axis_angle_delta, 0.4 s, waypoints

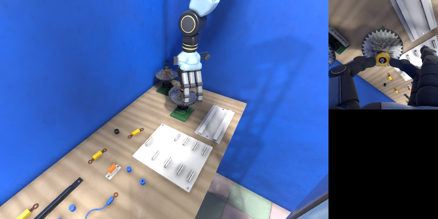R 694 -138 161, 1 5 -100, -97 26 1, 30, tips 0 -29 158, 30 101 174, 0 24 160, -30 95 176. Camera 184 282 597, 64 -39 -66, -53 -85 -1

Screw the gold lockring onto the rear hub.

position: 0.0 0.1 -0.7; gripper: 1.6; thumb: 0.0 0.6 -0.2; index: 0.0 0.0 0.0; middle: 0.0 -0.7 -0.3; ring: 0.0 0.0 0.0
